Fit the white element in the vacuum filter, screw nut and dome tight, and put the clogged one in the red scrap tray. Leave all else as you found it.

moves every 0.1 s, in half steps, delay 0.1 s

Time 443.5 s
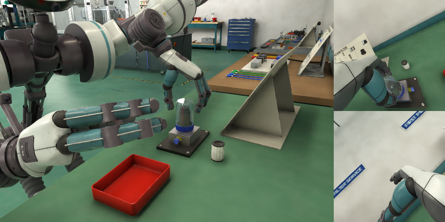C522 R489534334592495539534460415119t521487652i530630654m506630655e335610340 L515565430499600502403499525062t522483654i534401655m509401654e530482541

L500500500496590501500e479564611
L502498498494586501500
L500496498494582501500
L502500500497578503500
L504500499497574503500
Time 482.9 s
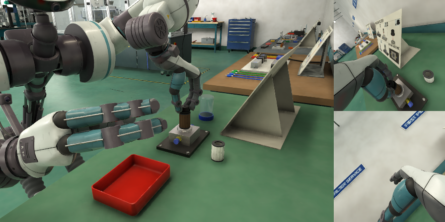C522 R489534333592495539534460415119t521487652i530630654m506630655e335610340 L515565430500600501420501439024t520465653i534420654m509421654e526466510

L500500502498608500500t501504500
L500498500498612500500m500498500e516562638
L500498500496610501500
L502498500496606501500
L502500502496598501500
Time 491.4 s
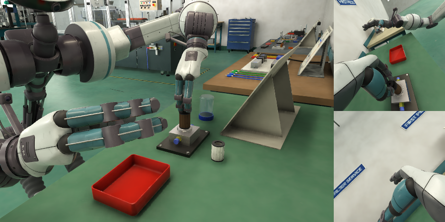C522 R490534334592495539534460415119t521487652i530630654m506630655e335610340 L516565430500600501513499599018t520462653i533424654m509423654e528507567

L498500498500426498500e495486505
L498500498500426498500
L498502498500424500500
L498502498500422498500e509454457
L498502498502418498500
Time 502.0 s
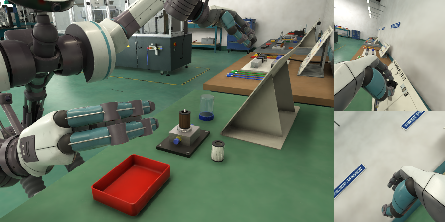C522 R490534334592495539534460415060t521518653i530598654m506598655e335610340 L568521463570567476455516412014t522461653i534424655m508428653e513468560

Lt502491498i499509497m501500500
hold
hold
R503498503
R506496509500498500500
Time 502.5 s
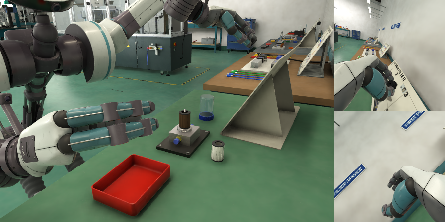C522 R490534334592495539534460415060t521518653i530598654m506598655e335610340 L568521463571566476456516412015t521462653i534424655m509427654e513469560

R512494516502496500500
R515494521502494502500
R518492527502492502500
R521488532500492502500e517484484
R523488540502492502500e523482483
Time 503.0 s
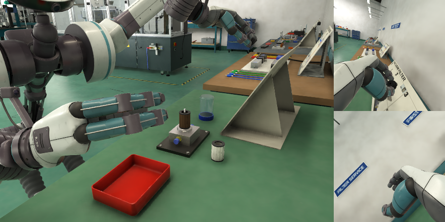C522 R493532339590495543538462416060t521518653i530598654m506598655e338609338 L568521463571566477456516412015t521462653i534424655m509427654e513469560

R526486545502490502500
R529486551503488503500
R530484555501486504500e534474478
R532484561501486504500e533470474
R530486565501486506500e535466474
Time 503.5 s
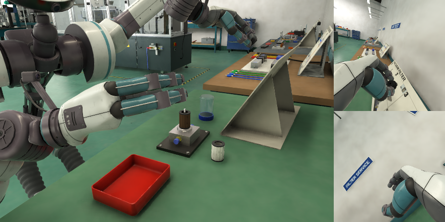C522 R500529352586496551547464419060t521518653i530598654m506598655e346605334 L568521463571566477456516412015t521462653i534424655m509427654e513468560

R532486571501486506500e537464473
R531486575501484506500e539460473
R529488578500484508500e541456473
R530490580498484511500e543452472
R528492582498484511500e543448472
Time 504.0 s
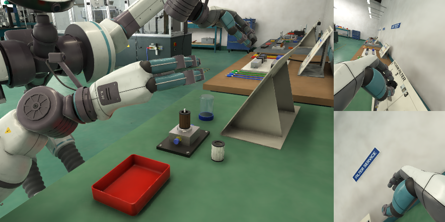C522 R508526371578500562559468426060t521518653i530598654m506598655e357597328 L568521463571566477456516412015t521462653i534424655m509427654e513469560

R525496585499484513500e543444472
R522500583497484513500e541440473
R520504584495484513500e542436475
R516508583495486515500e540432475
R513512579493486516500e538428477
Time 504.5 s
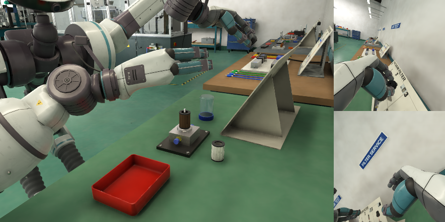C522 R514526393569509572571473435060t521518653i530598654m506598655e368584322 L568521463571566477456516412015t521462653i534424655m509427654e513468560

R510516576493488516500e536426478 Lm500500501
R507520572492488518500e535422480
R506526566492490518500e533420483
R503528561490492519500e529418483
R500532555490494519500e528420488
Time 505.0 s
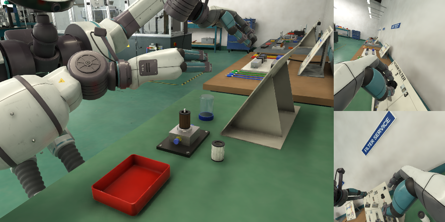C522 R516532412559522577580481444060t521518653i530598654m506598655e378566317 L568521463571566477456516412015t521462653i534424655m509427655e513468560

R498534547488494519500e527418490
R497536542488496519500e523418491
R497538533488498519500e521418493
R496536528487498517500e518420496
R494538520487500517500e514422497
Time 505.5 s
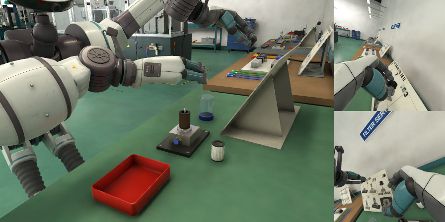C522 R515541423552538576585489448060t521518653i530598654m506598655e385548315 L568521463571566477456516412015t521462653i534424655m509427655e513468560

R490538512487502517500e513424501
R490538508487502517500e508428500
R491534504489502515500e510428506
R492532500489504515500e507434505
R493530495488506513500e508438507
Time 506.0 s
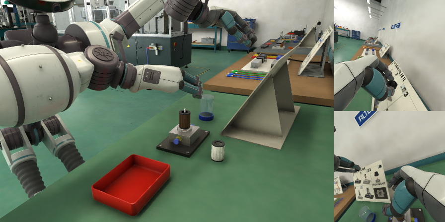C522 R512552425547551572585495447060t521518653i530598654m506598655e387530315 L568521463571566477456516412015t521462653i534424655m509427655e513469560

R492530492488506513500e506444507 Lt503490497
R492526490490504510500e502444508
R491522488492504510500e500448508
R492520490492504510500e501456506
R494516489492504508500e504464509
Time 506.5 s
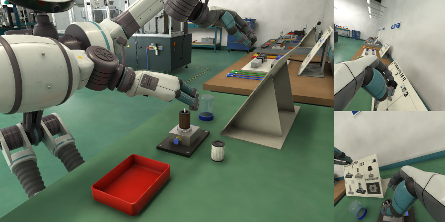C522 R510559423545561565583499444060t521518653i530598654m506598655e388517317 L568521463571566476456516412015t522461653i534424655m509427655e513469560

R494514491493504506500e501472506
R494512491495504505500e499474504
R496508493e499478504
R499504494497502503500
hold
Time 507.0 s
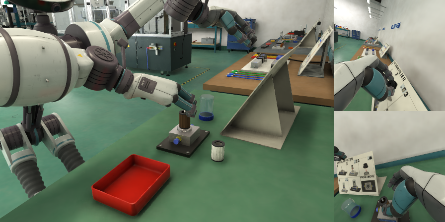C522 R509562420544566561581500441060t521518653i530598654m506598655e388510318 L568521463571566476456516412015t522461653i534424655m509427655e513469560

hold
R500500500
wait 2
R505512511t500502500i500498500m500498500
R509524523t500501500i500499500m500499500
R515534532t501505500i500497500m500498500
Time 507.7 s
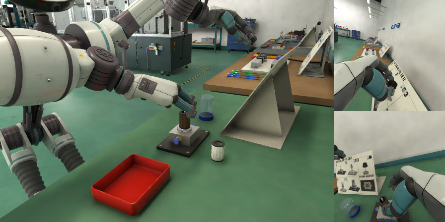C522 R509564421544567560581500441058t521519653i530597654m506597654e389510318 L568521463571566476456516412015t522461653i534424655m509427655e513468560

R515536532t500501500i500499500e545530511
R515532530e541526510
R511526522t500504500i500497500m500498500e533522509
R505514513t500501500i500499500e517508504
Rt500503500i500496500m500496500e507504503
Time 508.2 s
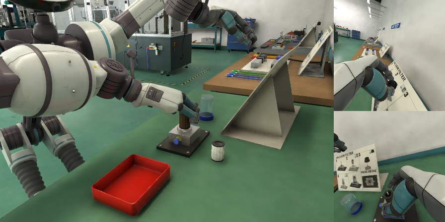C522 R513571428544567560581500441052t521522653i530595654m506595654e399517321 L568521463571566477456516412015t522461653i534424655m509427655e513468560

R500500500t500505500i500493500m500493500
Rt500509500i500490500m500490500
Rt500510500i500490500m500489500
Rt500510500i500495500m500495500
Rt500503500i500495500m500495500
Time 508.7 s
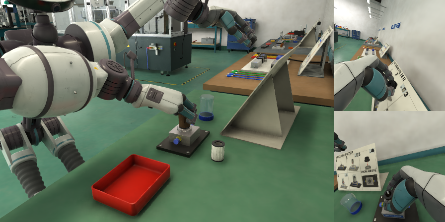C522 R513572429544567560581500441030t522532653i530583655m506583655e400517321 L568521463571566476456516412015t522461653i534424655m509427655e513469560

Rt500499500i500498500m500499500
R500496500t500504499i500495499m500497499
R500476500t501510497i500493498m500496498
R500448500t501512497i500493498e491456504 Le500500502
R500424500t501513497i500492498m500495499e486432509
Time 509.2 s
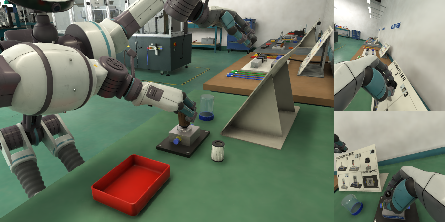C522 R513569428544566560581500441027t522534653i530581654m506581654e400516321 L568521463571566476456516412015t522461653i534424655m509427655e513469560

R498412498e480428511
R491414486500502500500e464434506 Lt504491498m500501499
R481426467500504500500m500495498e444442498
R463460441500506500500e419472483
R449492417500508500500e398504471
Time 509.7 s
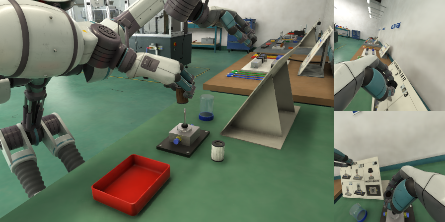C522 R510549424545567559580500440026t522534653i530581654m506581655e392500322 L568521463571566476456516412015t523462653i534424655m509428654e513469560

R440510404500510502500e386524467
R442512402500512502500e386526474 Lt502489497i498509497
R440512404500510500500e379522481
R443512406500510500500e379520487 Li498510497
R441510406500510500500e380522495
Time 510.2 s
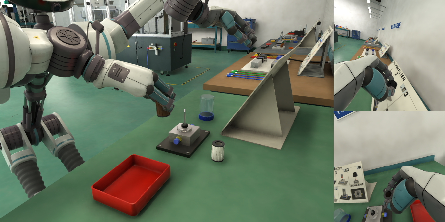C522 R495551400551566555574500433026t522534653i530581654m506581654e364504315 L568521463571567476455516412015t523461653i534424655m509428654e513469561

R442512404500512500500e383532499 L500500500502498500500
R442516404500512500500e384532505
R446528409498512502500
R456552430498508502500
R471574453
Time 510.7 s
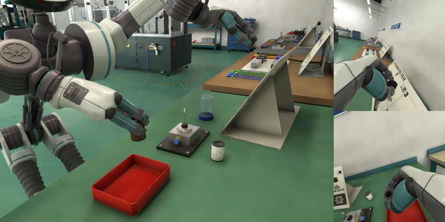C522 R481556376556567550567500425026t522534653i530581654m506581654e334512315 L568521463571567477456517412015t522461653i534424655m509428654e513468560

R487574476500502500500e479542498
R498554490
R500532500 L500500500
R500514502
hold
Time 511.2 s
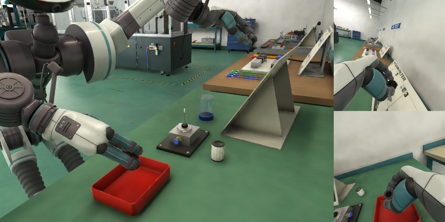C522 R479570372556567549566500425026t522534653i530581654m506581654e328521315 L568521463571567477456517412015t522461653i534424655m509428654e513468560

hold
hold
R498518500
R495538503
R493552504e502526498
R493552504e502526498
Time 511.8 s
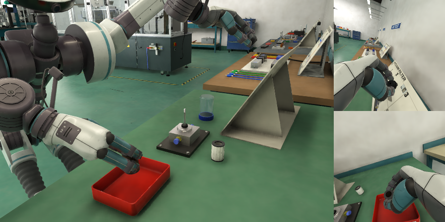C522 R478574372556567549566500425026t522534653i530581654m506581654e328524315 L568521463571567477456517412015t522461653i534424655m509428654e513468560

R495542503e504522499
R497532503 Lt501489497
R498518502
R500516502t500509498i500494499m500496499
R500510500t500503500i500498500m500499500
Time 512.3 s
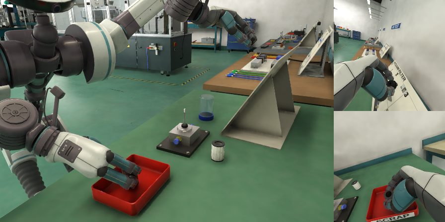C522 R477583373556567549566500425026t522534653i530581654m506581654e328529314 L568521463571567477456517412015t522461653i534424655m509427654e513468560

Rt500499500i500501500m500501500
hold
Rt499499500m500501500
Ri500501500m500501500
Rt500497500i500503500m500503500
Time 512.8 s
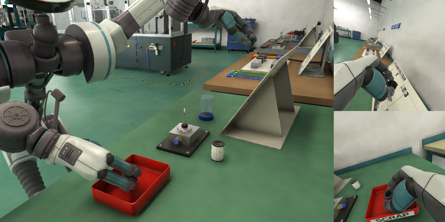C522 R477584373556567549566500425029t522532653i530582655m506582655e328530314 L568521463571567477456517412015t521461653i534424655m509427654e513468560

Rt500493500i500507500m500508500
Rt500493500i500508500m500509500
hold
hold
hold
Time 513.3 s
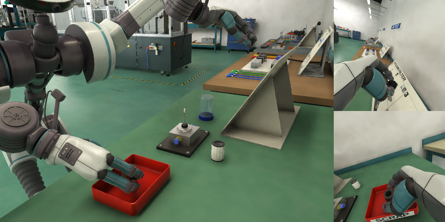C522 R477585373556567549566500425045t522525653i530591655m505591655e328530314 L568521463571567477456517412015t521461653i534424655m509427654e513468560

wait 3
R500496500
R495478495
R490454490
R482426483e464458512
R481408480e457450518
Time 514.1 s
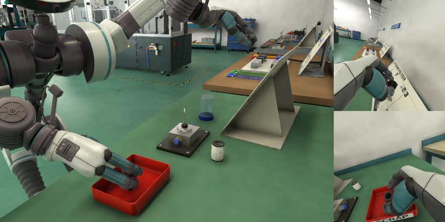C522 R476582372556567549566500424046t522525653i530591655m505592655e326528315 L568521463571567477456517412015t521461653i534424655m509427654e513468560

R484398483e463448518
R496402491
R531422510500498500500
R568448528502496500500e583452486
R592470539502496500500 Lt504489498
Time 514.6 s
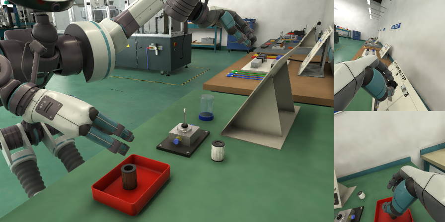C522 R475557369556566549566500425047t522524653i530591655m505592655e321516318 L567521463571566477456517412015t521461653i534424655m509427654e513468560

R600480544502496500500
R598482544502496498500e625472491
R594482545502496498500e618472497 L498498500498502500500
R594480545500496498500e615476502
R596486545500496498500t500499500i500501500e614484506
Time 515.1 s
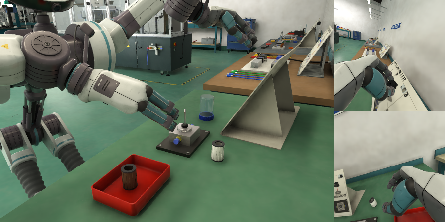C522 R499551380554565553569501428047t522524653i530591655m505592655e351506315 L568521463571567477456517412015t522461653i534424655m509427654e513468560

R598492544501496496500t500496500i500504500m500504500e611488511 Lt502488497
R593506541501496496500t500493500i500507500m500506500e605502512 Li498511497
R568538532e583524506 Lt502488496i498511496
R539574520t500497500e559556497 L500500500
R519596512e541574491 Le504504499
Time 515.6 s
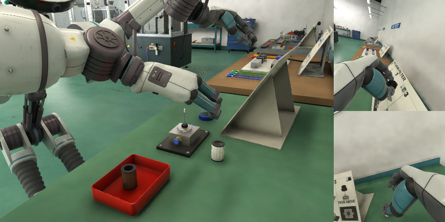C522 R522551391553565555572500430058t522519653i530598655m505597655e378505317 L568521463571567477456516412015t522461653i534424655m509427654e513469560

R513598512e533578493
R511578512e526562496
R508552508e516540499
R505524505e508522498
R500516502
